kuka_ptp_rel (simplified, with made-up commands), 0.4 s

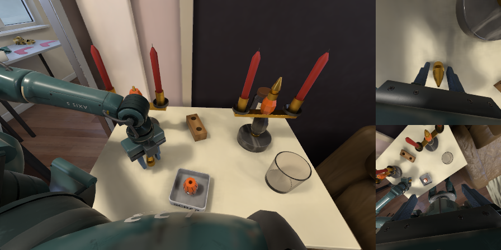R joints 157 7 -115 65 155 -110 53, 351 -34 492, 0 0 -100, 0 -100 0, 110. L joints 105 72 -124 137 -101 72 131, 299 265 20, 0 -1 -100, 91 -40 1, 41. Torso joints 493. Base. Head 26 45. Camera 103 36 456, 64 31 -70, 43 -90 0

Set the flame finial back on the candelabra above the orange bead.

R: PTP_REL {A1 -0.03, A2 0.02, A3 -0.01, A4 0.05, A5 -0.02, A6 0.05, A7 0.00}
L: PTP_REL {A1 -1.19, A2 -0.38, A3 0.94, A4 -0.25, A5 -0.23, A6 0.51, A7 0.26}
L: GRIP(16.3)
